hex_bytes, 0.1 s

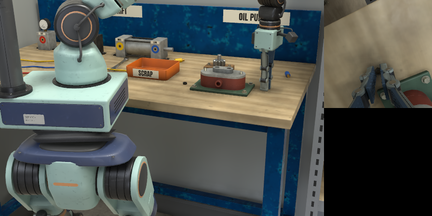R 323 466 1395, 0 100 2, -54 1 -84, 12. Camera 487, -1 36 93, 100 2 0

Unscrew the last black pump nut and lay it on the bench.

800800800800800800FFF
